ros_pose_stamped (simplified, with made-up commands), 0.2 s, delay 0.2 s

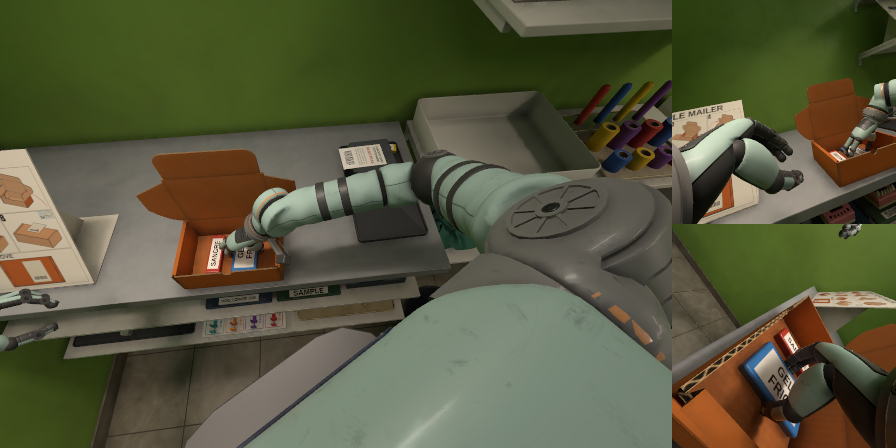R 444 -69 898, 18 -10 -98, 48 88 0, 53, tips 13 13 105, 17 79 105, 3 78 106. L 426 244 1051, 0 -71 -71, -85 37 -38, 22, tips 13 -22 105, 18 -56 105, 4 -57 105. Base. Head -35 56. Camera 55 -40 1525, 45 -32 -83, -58 -81 1
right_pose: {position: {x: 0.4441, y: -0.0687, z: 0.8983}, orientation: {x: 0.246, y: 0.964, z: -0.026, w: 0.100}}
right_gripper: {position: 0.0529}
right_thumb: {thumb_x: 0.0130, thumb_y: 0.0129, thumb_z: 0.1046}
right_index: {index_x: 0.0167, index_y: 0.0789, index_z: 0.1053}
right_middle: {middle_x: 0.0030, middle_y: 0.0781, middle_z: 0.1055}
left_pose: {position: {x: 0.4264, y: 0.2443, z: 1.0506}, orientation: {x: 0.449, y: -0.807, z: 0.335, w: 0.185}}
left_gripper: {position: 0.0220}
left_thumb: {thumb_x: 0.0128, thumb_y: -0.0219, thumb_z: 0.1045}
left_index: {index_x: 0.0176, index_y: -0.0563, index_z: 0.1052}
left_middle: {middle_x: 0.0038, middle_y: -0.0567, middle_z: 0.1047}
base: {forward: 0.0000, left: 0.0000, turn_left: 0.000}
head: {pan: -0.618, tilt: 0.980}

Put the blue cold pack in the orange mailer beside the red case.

right_pose: {position: {x: 0.4442, y: -0.0689, z: 0.8953}, orientation: {x: 0.246, y: 0.964, z: -0.027, w: 0.099}}
right_gripper: {position: 0.0581}
right_thumb: {thumb_x: 0.0127, thumb_y: 0.0102, thumb_z: 0.1045}
right_index: {index_x: 0.0168, index_y: 0.0821, index_z: 0.1051}
right_middle: {middle_x: 0.0029, middle_y: 0.0806, middle_z: 0.1055}
left_pose: {position: {x: 0.4269, y: 0.2444, z: 1.0503}, orientation: {x: 0.449, y: -0.807, z: 0.335, w: 0.185}}
left_gripper: {position: 0.0219}
left_thumb: {thumb_x: 0.0127, thumb_y: -0.0220, thumb_z: 0.1045}
left_middle: {middle_x: 0.0038, middle_y: -0.0566, middle_z: 0.1047}
